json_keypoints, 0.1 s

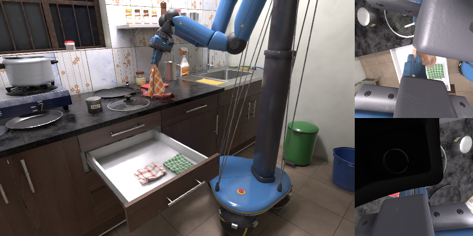R 563 -62 1044, 35 22 -91, 91 15 39, 7. L 549 17 1053, 41 -13 -90, -91 -16 -39, 3. Base. Camera 528 1132 1182, -7 -93 -37, -100 8 -4
{"right": {"points": [520.6, -88.6, 1153.0, 550.2, -63.8, 1038.6, 574.8, -59.7, 1049.1]}, "left": {"points": [500.2, 32.6, 1161.7, 538.9, 15.5, 1048.9, 559.4, 19.1, 1057.6]}, "base": [0.0, 0.0, 0.000]}

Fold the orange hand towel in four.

{"right": {"points": [520.1, -88.4, 1153.2, 550.8, -63.5, 1039.2, 573.5, -59.7, 1048.9]}, "left": {"points": [499.9, 32.8, 1161.9, 538.0, 15.5, 1048.7, 560.0, 19.4, 1058.1]}, "base": [-19.1, -21.4, -0.111]}
